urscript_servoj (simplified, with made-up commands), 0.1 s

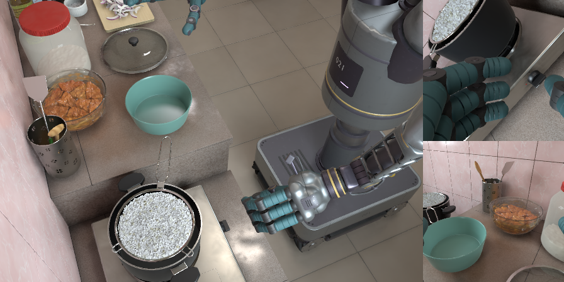R joints 49 44 3 118 98 70 -91, 701 -346 1084, 84 54 -7, 54 -84 4, 202, tips 0 -119 232, 37 164 207, 0 116 235, -37 164 207. L joints 35 59 -7 124 -43 -66 27, 678 328 853, 87 -21 -45, -47 -64 -61, 56, tips 0 96 232, 37 11 215, 0 11 215, -37 11 215. Torso joints 187. Camera 1001 792 1958, -24 -54 -80, -92 39 1
right: servoj([0.8518, 0.7618, 0.0580, 2.0601, 1.7098, 1.2169, -1.5905])
right: rq_move(0)
right: set_thumb([0.000, -0.119, 0.232])
right: set_index([0.037, 0.164, 0.207])
right: set_middle([0.000, 0.116, 0.235])
right: set_ring([-0.037, 0.164, 0.207])
left: servoj([0.6082, 1.0250, -0.1170, 2.1602, -0.7444, -1.1557, 0.4795])
left: rq_move(184)
left: set_thumb([0.000, 0.096, 0.232])
left: set_index([0.037, 0.011, 0.215])
left: set_middle([0.000, 0.011, 0.215])
left: set_ring([-0.037, 0.011, 0.215])
set_torso([0.187])

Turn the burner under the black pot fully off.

right: servoj([0.8529, 0.7631, 0.0579, 2.0581, 1.7058, 1.2199, -1.5889])
left: servoj([0.5539, 1.0549, -0.1298, 2.1417, -0.6570, -1.1203, 0.3994])
